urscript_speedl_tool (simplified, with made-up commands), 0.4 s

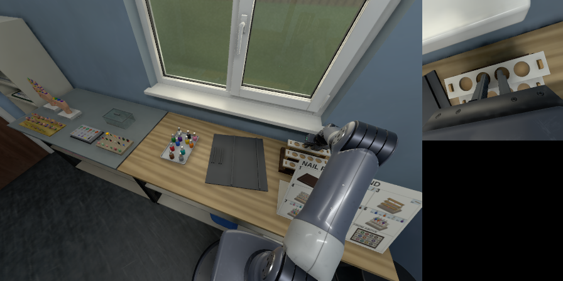R 566 684 555, 15 91 40, 94 0 -35, 23. Base. Camera 810, 0 75 66, 100 0 0

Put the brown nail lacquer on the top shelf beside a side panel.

speedl(in_tool([0.015, -0.028, -0.054, 0.01, 0.00, -0.02]), a=5)
rq_move(203)
set_base([0.000, 0.000, 0.000])
